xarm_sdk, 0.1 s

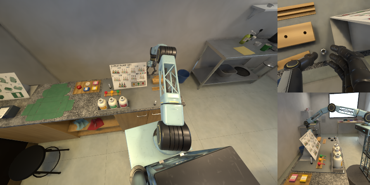R 861 -200 89, -22 14 -96, 39 92 4, 36, tips 0 -31 176, 30 29 178, 0 29 178, -30 29 178. Base. Camera 10 184 940, 56 -15 -81, -26 -97 0
arm.set_servo_cartesian([860.5, -199.9, 88.9, 177.4, -15.1, 157.9])
arm.set_gripper_position(203)
arm.move_thumb(0.0, -30.9, 175.9)
arm.move_index(30.3, 28.7, 178.2)
arm.move_middle(0.0, 28.7, 178.3)
arm.move_ring(-30.3, 28.8, 178.0)
base.move(0.0, 0.0, 0.0)

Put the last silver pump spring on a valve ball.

arm.set_servo_cartesian([859.2, -199.2, 86.8, 177.4, -15.1, 157.9])
arm.set_gripper_position(204)
arm.move_thumb(0.0, -31.3, 175.9)
arm.move_index(30.3, 28.6, 178.6)
arm.move_middle(0.0, 29.0, 178.8)
arm.move_ring(-30.3, 28.4, 178.3)
base.move(0.2, 0.1, 0.0)
